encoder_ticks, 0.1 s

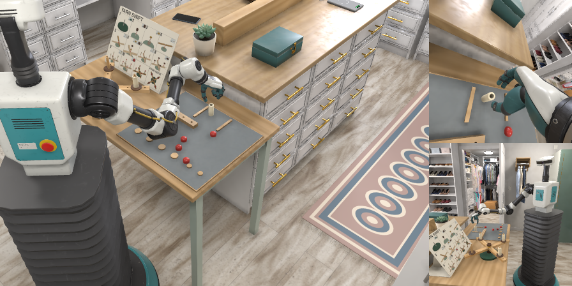R joints 27 28 71 -5 -77 56, 515 -543 909, 1 0 -100, 43 -90 0, 43, tips 15 18 125, 24 76 125, 7 76 126, -10 41 66, -21 39 60. Torso joints 407. Base. Camera -1027 -443 2088, 73 -6 -69, -6 -100 2
2358,2371,2850,1991,1166,2686,43,15,18,125,24,76,125,7,76,126,-10,41,66,-21,39,60,407,0,0,2048

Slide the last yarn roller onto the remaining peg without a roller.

2356,2368,2843,1988,1177,2689,41,15,21,125,24,73,125,7,73,126,-10,41,66,-21,39,60,407,0,0,2048
